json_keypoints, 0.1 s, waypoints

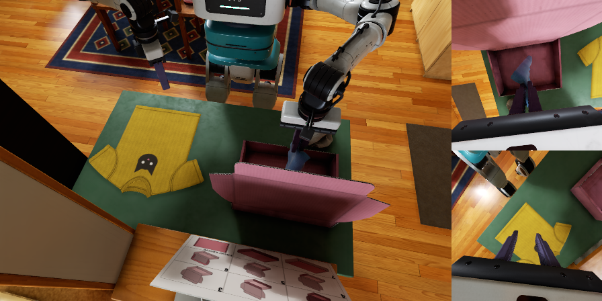R 410 -190 272, 0 0 -100, 82 57 0, 48. L 577 268 258, 0 0 -100, 1 -100 0, 7. Base. Camera 968 180 903, -46 -15 -87, -22 97 -5
{"right": {"points": [409.6, -189.9, 391.8, 381.7, -209.3, 271.8, 437.7, -170.4, 271.8]}, "left": {"points": [576.5, 267.8, 377.9, 576.6, 254.1, 257.9, 576.4, 281.5, 257.9]}, "base": [0.0, 0.0, 0.000]}

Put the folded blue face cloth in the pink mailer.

{"right": {"points": [409.5, -189.8, 391.9, 381.5, -209.3, 272.0, 437.7, -170.7, 271.9]}, "left": {"points": [577.0, 267.9, 371.9, 576.6, 253.9, 251.9, 576.4, 281.8, 251.9]}, "base": [0.4, 0.0, 0.000]}
